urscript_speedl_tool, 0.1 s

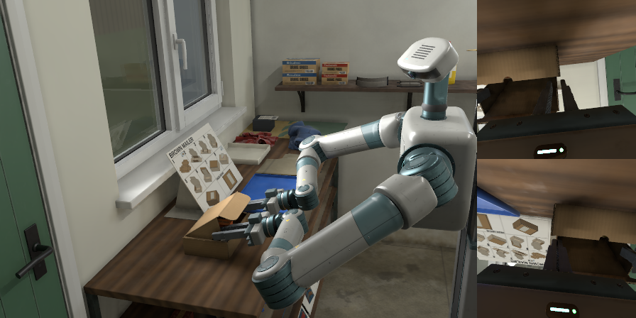R -44 732 1499, -91 25 33, -34 -3 -94, 2. L -105 732 1316, -92 25 31, -31 3 -95, 22. Base. Camera 821, -2 34 94, 100 6 0

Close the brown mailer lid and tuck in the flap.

speedl(in_tool([0.000, 0.000, 0.000, 0.00, 0.00, 0.00]), a=5) # right
rq_move(255) # right
speedl(in_tool([-0.042, 0.063, -0.122, -0.04, 0.09, -0.05]), a=5) # left
rq_move(211) # left
set_base([0.000, 0.000, 0.00])
